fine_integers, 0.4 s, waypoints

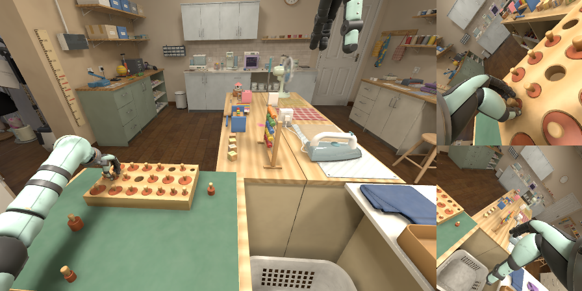R 464 -98 507, 0 0 -100, 100 0 0, 81, tips 13 -10 103, 18 89 104, 3 90 105. L 661 490 76, 0 0 -100, -99 -12 0, 21, tips 13 -23 105, 21 -57 106, 5 -56 105. Base. Head 7 20. Camera 180 13 512, 86 12 -50, 13 -99 -2
46407,-9818,50738,22174,22189,-37,8060,1261,-1036,10329,1783,8898,10428,339,8962,10528,66143,48956,7633,23449,-20858,-7,2130,1274,-2273,10464,2084,-5729,10566,533,-5597,10501,0,0,0,1285,3539

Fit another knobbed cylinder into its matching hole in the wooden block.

46420,-9891,50733,22219,22224,-23,8060,1258,-1031,10331,1785,8896,10429,337,8960,10529,64110,49184,11285,23464,-20844,0,2481,1274,-2017,10448,1988,-5851,10554,531,-5867,10462,2,-20,0,1266,3548
